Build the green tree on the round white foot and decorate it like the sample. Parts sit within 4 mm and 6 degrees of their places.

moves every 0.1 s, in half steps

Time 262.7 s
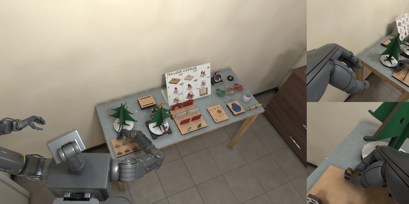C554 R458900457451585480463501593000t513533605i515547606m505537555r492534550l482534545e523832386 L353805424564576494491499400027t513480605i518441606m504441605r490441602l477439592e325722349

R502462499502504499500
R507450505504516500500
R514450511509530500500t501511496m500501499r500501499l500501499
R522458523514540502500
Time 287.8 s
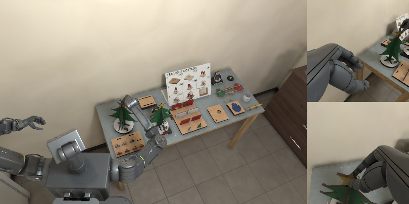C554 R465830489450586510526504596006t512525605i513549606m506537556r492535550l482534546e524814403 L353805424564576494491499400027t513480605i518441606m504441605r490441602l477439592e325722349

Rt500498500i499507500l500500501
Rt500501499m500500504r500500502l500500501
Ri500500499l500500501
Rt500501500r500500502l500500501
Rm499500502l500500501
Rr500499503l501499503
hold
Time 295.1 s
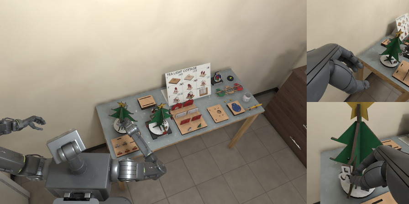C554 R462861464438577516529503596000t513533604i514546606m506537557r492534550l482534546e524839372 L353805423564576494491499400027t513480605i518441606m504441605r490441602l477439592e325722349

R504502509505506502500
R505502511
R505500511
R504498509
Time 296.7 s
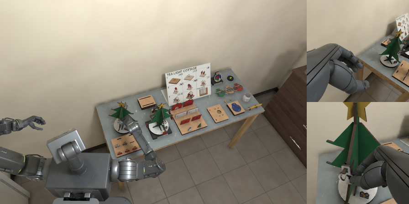C554 R463863470438576517528501596000t513532605i514546606m506537556r492534550l482534546e523838375 L353805423564576494491499400027t513480605i518441606m504441605r490441602l477439592e325722349

Rt500499500i500501500
Rt500498500i500503500
Rt500498500i499505500
Rt500495499i499509499m500500501r500500501l500500501
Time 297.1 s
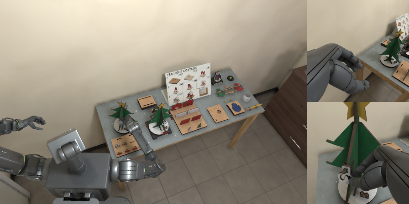C554 R463863470438576517528501596000t513529605i514546606m506537557r492534550l482534546e523838375 L353805424564576494491499400027t513480605i518441606m504441605r490441602l477439592e325722349

Rt500494500i499510499m500500503r500500502
Rt500496500i499506499m500500504r500500503l500500501
Rm500500502l500500501
Rm500500502l500500501
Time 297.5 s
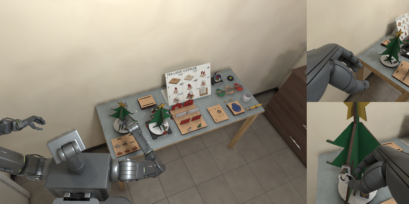C554 R463863470438576517528501596008t512525605i513554606m506537560r492534553l482534547e523838375 L353805424564576494491499400027t513480605i518441606m504441605r490441602l477439592e325722349

Rr500500502l500499503
Rm500500502l500500501
Rl501499502
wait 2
R514482497
R530468494500498500500
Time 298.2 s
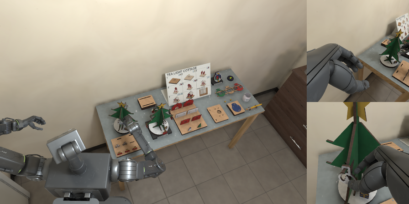C554 R464863470438576517528501596009t513524605i513554606m506537562r492534555l483533550e524838375 L353805424564576494491499400027t513480605i518441606m504441605r490441602l477439592e325722349

R555458489500488500500
R576462483500476500500
R596482473500468500500
R607508463500464500500
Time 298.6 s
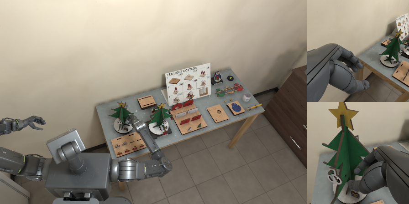C554 R474857467437577511518501598009t513524605i513554606m506537562r492534555l483533550e535830373 L353805424564576494491499400027t513480605i518441606m504441605r490441602l477439592e325722349

R610534457500466500500
R609550454502468499500
R603562452503470501500
R598570450500470500500
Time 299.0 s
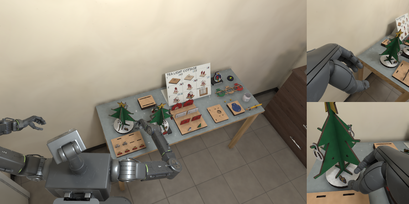C554 R492865460436577499499501600009t513524605i513554606m506537562r492534555l483533550e545820367 L353805423564576494491499400027t513480605i518441606m504441605r490441602l477439592e325722349

R590576452500470500500
R583582451500468500500
R574586451503468501500
R561586452503466501500
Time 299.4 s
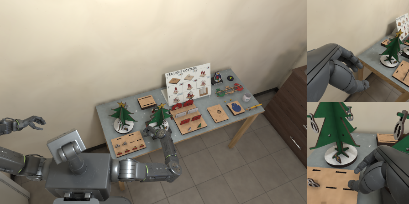C554 R506878452437577488482501598009t513524605i513554606m506537562r492534555l483533550e544823364 L353805424564576494491499400027t513480605i518441606m504441605r490441602l477439592e325722350

R542578459502466499500
R522566467502466499500
R508544480501474497500
hold
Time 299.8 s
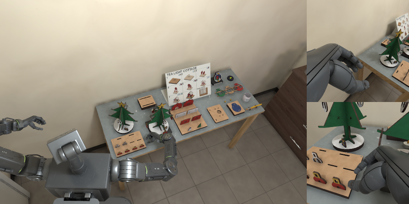C554 R512889446440576477465500594009t513524605i513554606m506537562r492534555l483533550e539828367 L353805424564576494491499400027t513480605i518441606m504441605r490441602l477439592e325722350

hold
R498500496500498500500
hold
hold
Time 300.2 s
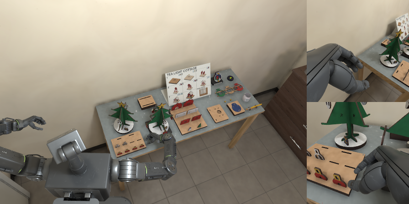C554 R512890445441577476462500593009t513524605i513554606m506537562r492534555l483533550e538828368 L353805423564576494491499400027t513480605i518441606m504441605r490441602l477439592e325722349

R490516494501502497500
R481532489502502495500
R473544486501502493500
R471546485
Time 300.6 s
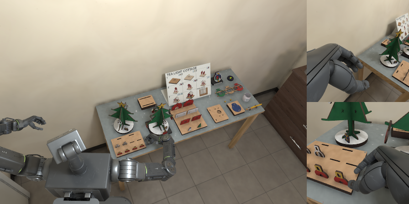C554 R509895444442578477463500593009t513524605i513554606m506537562r492534555l483533550e537830367 L353805424564576494491499400027t513480605i518441606m504441605r490441602l477439592e325722349

R473540486502500495500
R477532489
R485520492
hold
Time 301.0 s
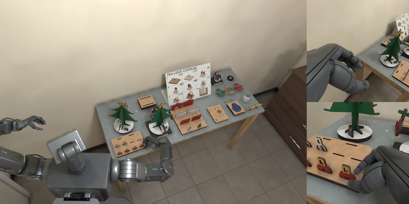C554 R505901443444579477463501593009t513524605i513554606m506537562r492534555l483533550e534833367 L353805424564576494491499400027t513480605i518441606m504441605r490441602l477439592e325722349

hold
Rt500504500i500496500
Rt500506500i501494500
Ri501493500
